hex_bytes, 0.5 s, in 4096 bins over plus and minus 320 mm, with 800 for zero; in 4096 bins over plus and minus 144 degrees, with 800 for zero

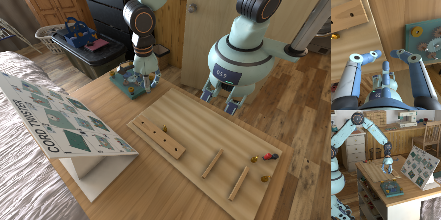R -75 408 455, 0 100 0, -6 0 100, 25, tips 0 -21 147, 18 10 147, -18 10 147. Base. Camera 1306, -1 78 63, 100 2 0

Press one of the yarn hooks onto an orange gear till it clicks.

6E453282C7FD801779D19800800800800800800800800800800800800
